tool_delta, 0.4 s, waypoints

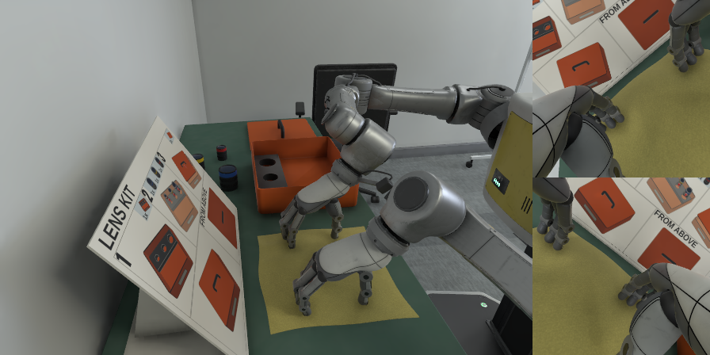R 88 464 551, -2 100 -1, -99 -2 -16, 84, tips 10 1 134, 25 101 136, 6 101 135, -11 102 131. L 104 464 392, -1 100 0, 100 1 2, 83, tips 11 -1 134, 25 -101 135, 6 -101 135, -11 -101 131. Base. Camera 1300, -2 49 87, 100 3 0

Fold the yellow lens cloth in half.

R500500502500500500498t500503500i500500500m500500500r500497500 L500500503500500500501t500500500i500500500m500501500r500500500 B500500500
